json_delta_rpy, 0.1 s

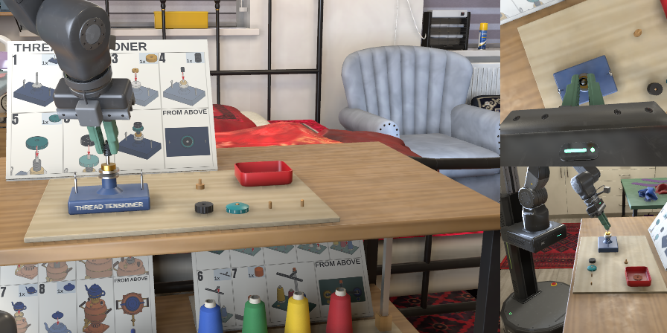R 525 21 113, 47 18 -86, 35 -94 0, 12. Camera -282 -607 328, 88 40 -24, 42 -91 0

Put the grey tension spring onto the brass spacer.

{"arm": {"position": {"x": 0.4, "y": -0.1, "z": -2.9}, "grip": 0.00}}
